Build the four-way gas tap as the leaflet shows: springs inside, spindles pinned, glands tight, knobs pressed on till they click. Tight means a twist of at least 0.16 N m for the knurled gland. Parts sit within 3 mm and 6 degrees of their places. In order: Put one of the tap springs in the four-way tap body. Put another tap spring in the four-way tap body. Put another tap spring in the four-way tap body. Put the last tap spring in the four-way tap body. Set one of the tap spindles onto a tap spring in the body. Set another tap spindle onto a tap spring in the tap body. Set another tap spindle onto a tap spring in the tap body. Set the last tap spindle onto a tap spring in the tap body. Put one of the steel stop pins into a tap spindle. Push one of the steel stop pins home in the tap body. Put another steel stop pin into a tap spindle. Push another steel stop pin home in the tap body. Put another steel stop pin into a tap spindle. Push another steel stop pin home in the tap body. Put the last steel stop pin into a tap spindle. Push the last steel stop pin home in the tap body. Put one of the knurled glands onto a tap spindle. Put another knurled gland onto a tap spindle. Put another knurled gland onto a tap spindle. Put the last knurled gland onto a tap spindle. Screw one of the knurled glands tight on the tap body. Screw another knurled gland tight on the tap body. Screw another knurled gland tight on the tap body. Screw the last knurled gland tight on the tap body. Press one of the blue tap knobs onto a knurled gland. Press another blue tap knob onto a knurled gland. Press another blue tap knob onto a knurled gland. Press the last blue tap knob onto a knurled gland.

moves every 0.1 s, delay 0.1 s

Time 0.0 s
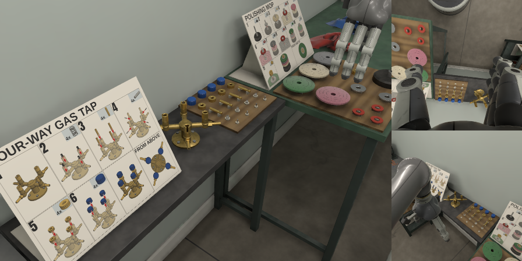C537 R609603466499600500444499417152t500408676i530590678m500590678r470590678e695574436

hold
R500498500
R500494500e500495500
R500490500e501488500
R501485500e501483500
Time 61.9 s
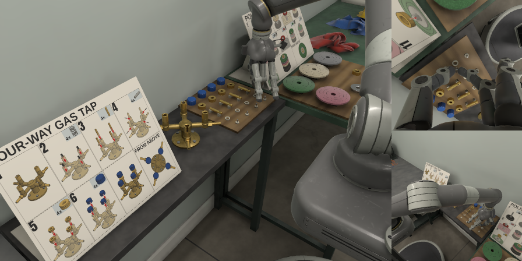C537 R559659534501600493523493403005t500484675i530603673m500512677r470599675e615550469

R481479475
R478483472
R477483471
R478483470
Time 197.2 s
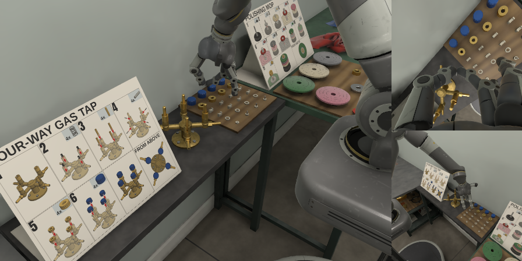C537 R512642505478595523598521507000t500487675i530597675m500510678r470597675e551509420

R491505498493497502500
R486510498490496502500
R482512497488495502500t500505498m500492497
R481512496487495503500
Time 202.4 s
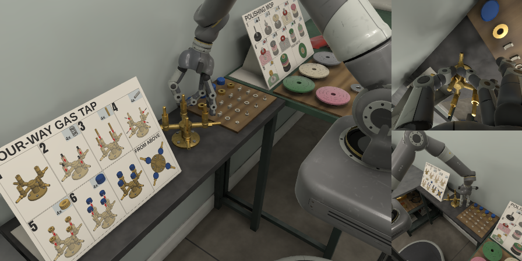C537 R494654494470594482594532512000t500488675i530596676m500510677r470596676e544523438

hold
R501500496r500499500
Ri500499500
hold
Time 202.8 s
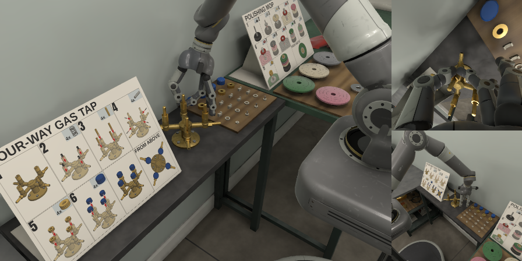C537 R494654494470594483594532512000t500488675i530594676m500510678r470595676e544523438

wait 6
R500500497
R500500499t500509496m500487494
Rt500508497m500488495
R500500500t500507497m500489495
hold
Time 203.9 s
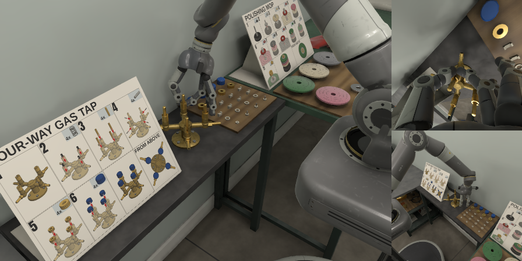C537 R494654494470594482594532512000t500488675i530594676m500510678r470595676e544524438

Rm500490496
Rt500504498m500494497
Rt500502499i500505498m500497499r500504498
Ri500509496r500508496
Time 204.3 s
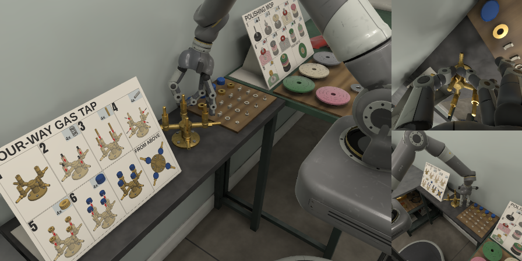C537 R494654494470594482594532512000t500487675i530595676m500510678r470595676e544524439

Ri500511495r500510495
Ri500509495r500509495
hold
Ri500504498r500505498
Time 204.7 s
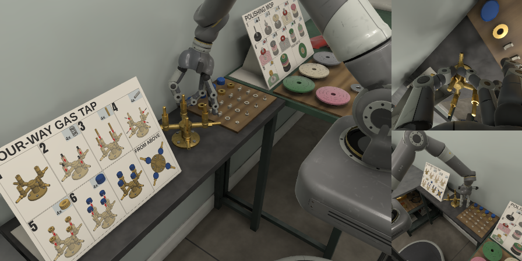C537 R494654494470594482594532512000t500487675i530606670m500511678r470606670e544524439

Rt500503499m500494498
R500499501t500504498i500499501m500493497r500499501
Rt500505498i500496502m500492497r500496502
R500500502i500496502
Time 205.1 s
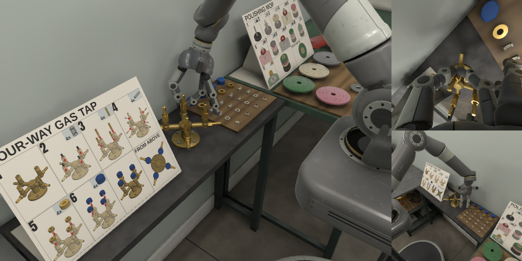C537 R494654495470594482594532512000t500487675i530607670m500510678r470606671e544524439

Ri500495503r500495503
R500500501i500494503r500494503
hold
hold
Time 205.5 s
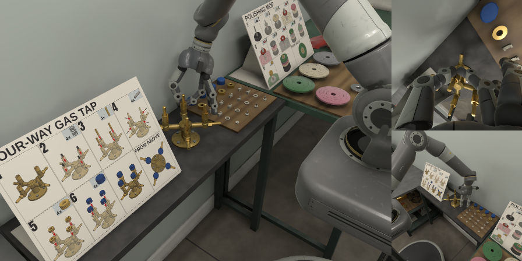C537 R494654495470594482594532512000t500487675i530600674m500510678r470600674e544524439

Ri500498501r500498501
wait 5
R500500502
R500500504
R500500505
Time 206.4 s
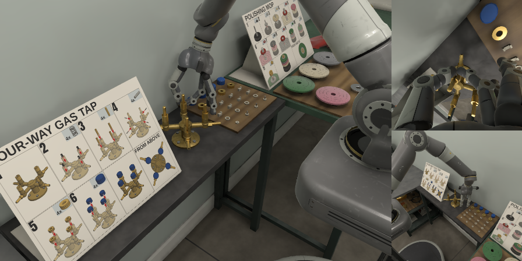C537 R494654496470594482594532512000t500487675i530598675m500510678r470598675e544524439

R500499505
R502497506
R506494508502501499500
R511491509505502499500
